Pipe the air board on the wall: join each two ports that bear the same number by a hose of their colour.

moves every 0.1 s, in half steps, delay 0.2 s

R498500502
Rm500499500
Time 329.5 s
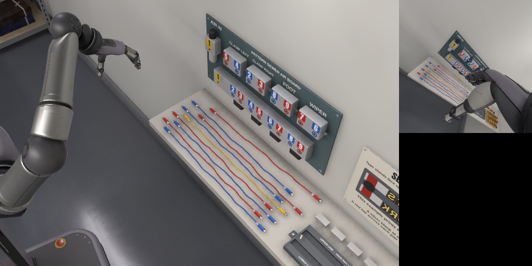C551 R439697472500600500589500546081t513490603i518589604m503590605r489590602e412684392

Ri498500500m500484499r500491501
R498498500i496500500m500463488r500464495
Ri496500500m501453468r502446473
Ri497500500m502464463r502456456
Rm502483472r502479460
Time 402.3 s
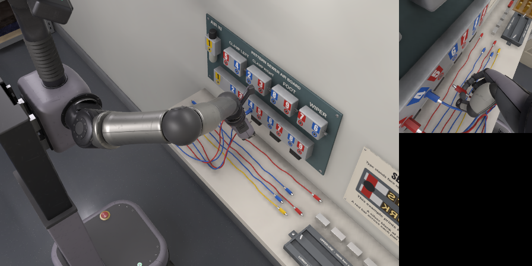C551 R528777486500573569552559438001t514528591i516546593m506538552r491537547e484692416

R517498515500504500500
R528498523
R531498527500506498500
R528496523495504493500
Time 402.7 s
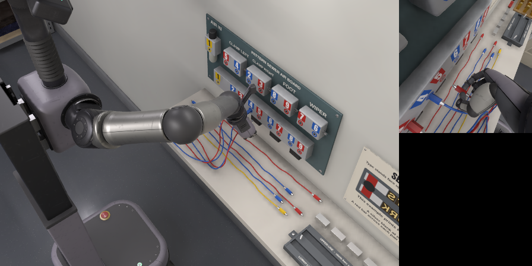C551 R529777488501573569551559437001t514528591i516546593m506538552r491537547e484692417

R520496519488502488500
R510496512476502482500
R506494509469502475500
R504494510466502469500t504514493i503486490m500500501
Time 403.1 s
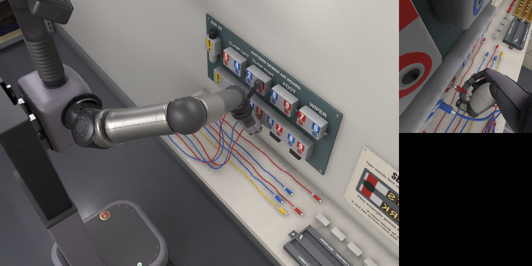C551 R534777491505575565552554434001t513528590i516546593m506538552r491537547e486691424

R504494511466500469500t505516491i503484488
R504494511471500473500t505518490i504482486
R506494509478500479500t505520488i505480484
R506494509487500486500t506522487i506479482
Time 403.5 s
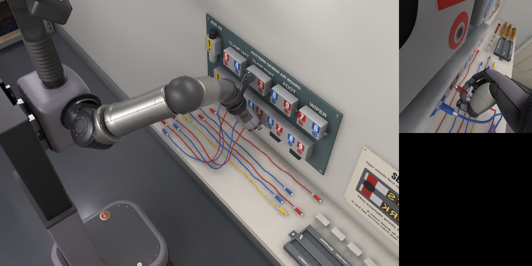C551 R535777491520585548559529424000t513529590i515546593m506538553r491537547e485685438

Rt506522486i506478480
hold
hold
hold
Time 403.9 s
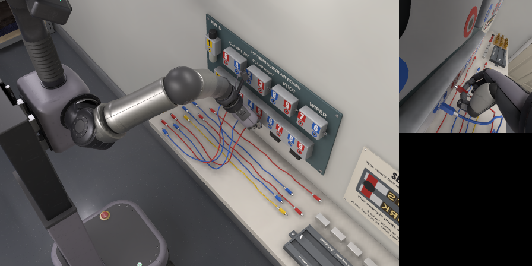C551 R535777491525587543560521423000t512530590i515546593m506538553r491537547e484685442

hold
hold
hold
hold
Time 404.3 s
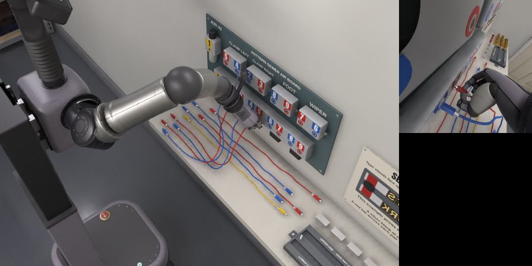C551 R535777491525587543560521423000t512530590i515546593m506538553r491537547e484685442

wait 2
R505494507509500503500
R506494509517502507500
R508494511527502514500
R508492511534502518500
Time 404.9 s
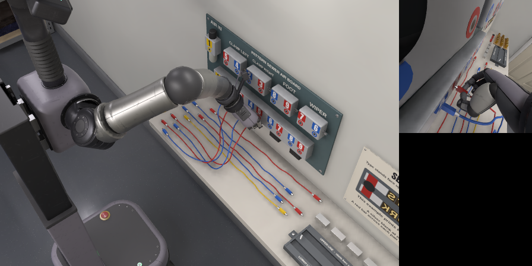C551 R535777491524586545560523423000t512530590i515546593m506538553r491537547e484685442

R510492510536500522500
R510492510538500522500
R510492510534500520500
R510490510529500517500
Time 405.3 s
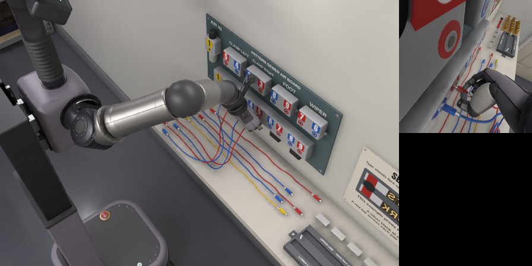C551 R535777492516579559555543428000t512530590i515547594m506538553r491537547e485687433

R510490510520500511500
hold
hold
hold
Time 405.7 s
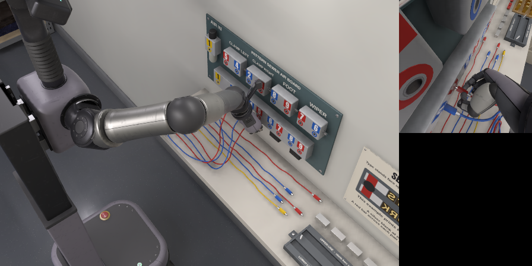C551 R535777492508571570550558436000t512530590i515547594m506538553r491537547e486691425

Rt508521487i506477478
hold
hold
hold
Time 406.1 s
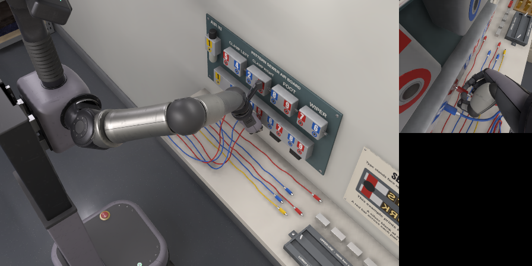C551 R535777492508570571549559436000t512530590i515547594m506538553r491537547e486692424

hold
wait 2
R509488515495500493500t509525483i508475474
R509486517489502486500t509527480i508473470
R510486521480502479500i509473469
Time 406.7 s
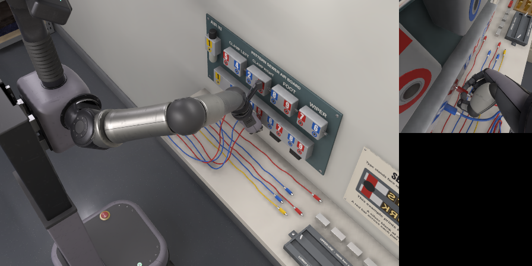C551 R535777492508570571549559436000t512530590i515547594m506538553r491537547e486692424

R510486523475502474500t507527478i508472471
R510486523470500471500i508471470
R510488523468500469500
R508490521470498471500
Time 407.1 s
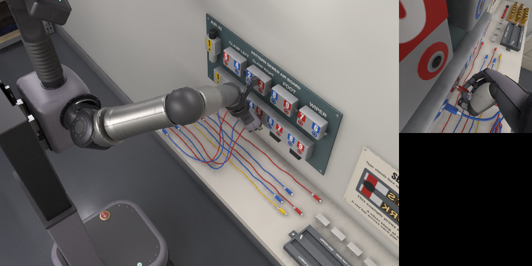C551 R535776493515576563553547430000t512533589i515550594m506538553r491537547e486688431

R508492521477498474500t509522481
R507492519485498482500
hold
hold
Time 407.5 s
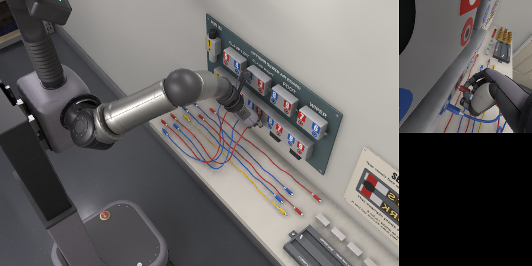C551 R536776493528583549559526423000t510536587i514552594m506538553r491537547e484685442

hold
R509490517509498503500
R507488517516498509500
R509488517525496518500
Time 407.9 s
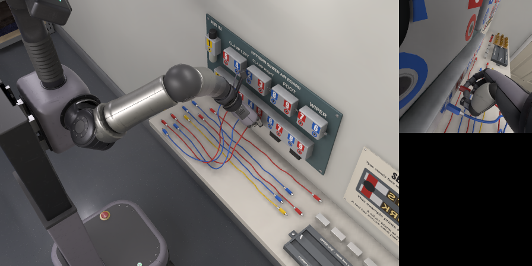C551 R536776493531583546559521422000t510536587i514552594m506538553r491537547e484684444

R509488517530496521500
R509488515535498524500
R509490515535498524500
R511490514532498523500
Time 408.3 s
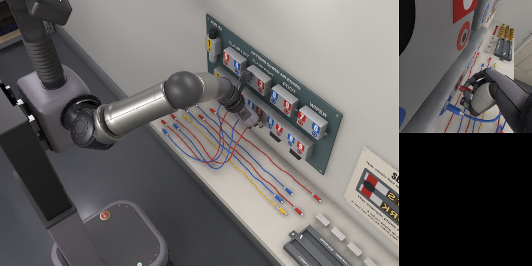C551 R536776493524580555557535425000t510536587i514553594m506538553r491537547e485685438

R511488514527498517500
R509488515520498511500
hold
hold
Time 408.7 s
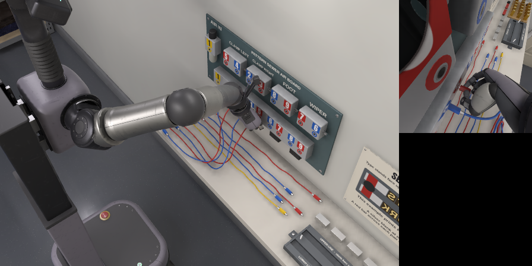C551 R536775494513572568550555433000t510536587i514553594m506538553r491537547e486689428

hold
R505490517496498490500
R503490520487498484500
R502490522478498478500
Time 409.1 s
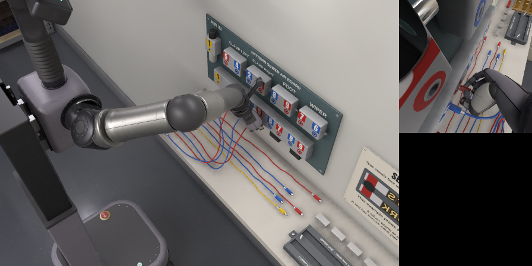C551 R536775494511569571548559435000t510536587i514553594m506538553r491537547e486690426

R502490522473498474500
R502490522470498471500
R502492522470498469500
R502492522473498472500
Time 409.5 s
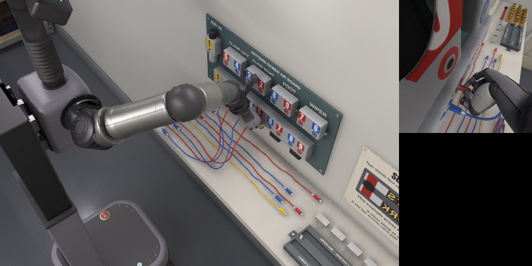C551 R536775494518575563553547429000t510537587i514554594m506538553r491537547e485687433

R504492522476496478500
R503492520485496484500
hold
Rt507519484i509465469
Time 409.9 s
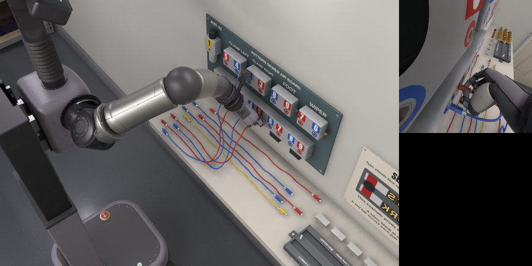C551 R536776494530582550558526423000t512537587i514555594m506538553r491537547e484684443

hold
hold
R504494510
R503496504500496498500i509466471
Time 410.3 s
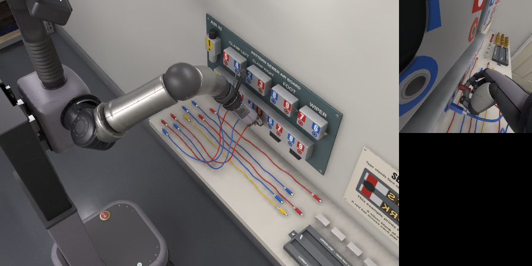C551 R536776494532582547559521422000t512537587i514555594m506538553r491537547e484684445

R500498502t506513491i507470479m500499502r500499502
R498498500t504500499i503485491m500500505r500499504
Rt503489503i501498497m500498507r500498507
Rt502492503m500499507r500499505
R496490503t501488503i500504498r500499504
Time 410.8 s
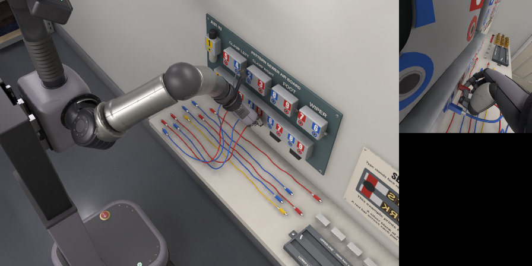C551 R536776494532582547560521422000t513535588i514553594m506537555r491536549e484684445

R491484495t500494501r500499503
R480474479r500499502
R467466461500504500500
R461460440498510500500
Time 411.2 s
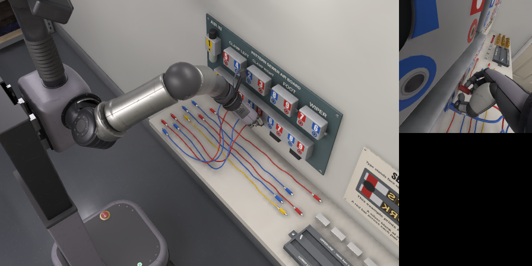C551 R536775494532582547560521423010t515524591i515556591m506536562r492534555e483683444

R459458426496518501500i500499500e467458449
R471464414494528501500i500499501
R482472408492536499500
R497482405492540499500
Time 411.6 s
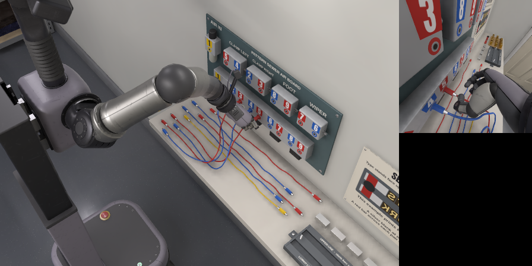C551 R531769485534582545557520420010t515523590i515556591m506536562r492534556e479678436

R507490403492542499500
R518498405492544499500
R524506406490544500500
R529514410490544500500
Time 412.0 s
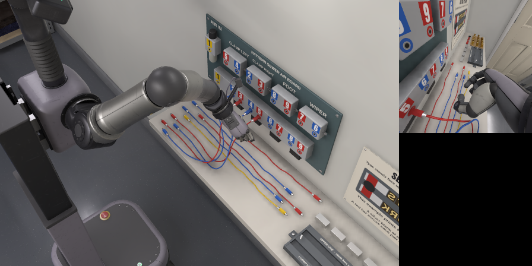C551 R529766469543584534538517409010t515523590i515555592m506536562r492534556e475674429

R533522411490544502500
R536530415492544499500
R538538418492544499500
R538548426492544499500
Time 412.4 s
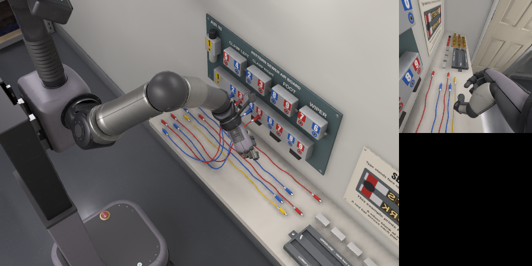C551 R534768452549585517513512402010t515523590i515555592m506536562r492534556e477676428

R537558435492544499500
R535570445490542500500
R533578456490542500500
R529584467492542499500
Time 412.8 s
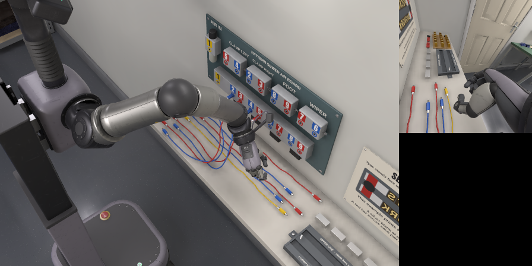C551 R541776439551586500487508401010t515523590i515555592m506536562r492534556e483683429

R522588478492542499500
R516592489494536499500
R510590496494528499500
R506574501498518498500
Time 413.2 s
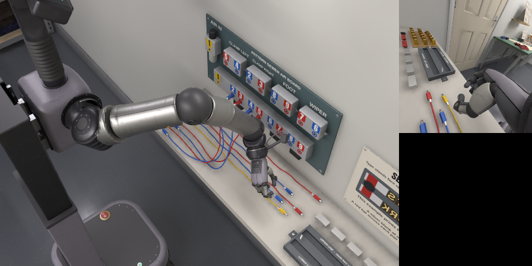C551 R547790431549586483463502407010t515523590i515555592m506536562r492534556e490698436

R503554504498510498500
R500528502500504500500
hold
R498500500
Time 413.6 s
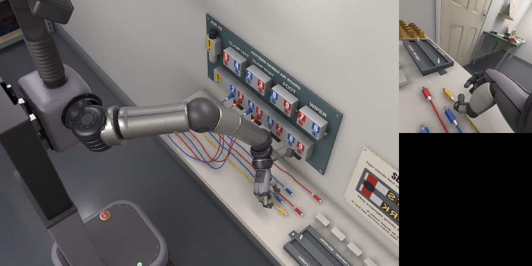C551 R548804430546585474450500413010t515523590i515555592m506536562r492534556e494713442

hold
hold
R511508494500502498500
R524518486
R531528482500504498500
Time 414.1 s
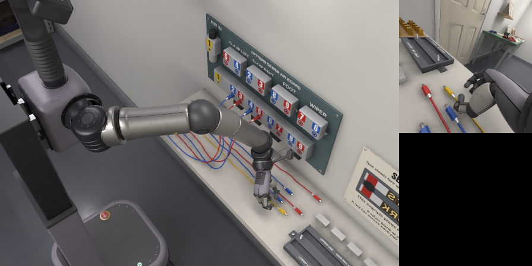C551 R548805431546585474450500413010t515523590i515555592m506536562r492534556e494715443

R529532483500504500500
R520530488
R509526494
hold
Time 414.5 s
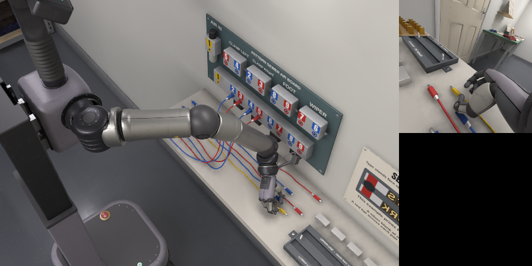C551 R553809428546585472448500414010t515523590i515555592m506536562r492534556e494722444

hold
R496500503
Rt499504500i500495500
Rt499505500
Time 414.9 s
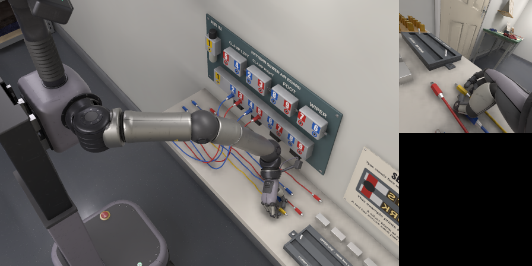C551 R555813427545585472448500415010t515523590i515555592m506536562r492534556e494727445

Ri501495500
Rt500503500i501495500
Rt500497500i500498500
Rt501506496i502492495m500500499r500500499
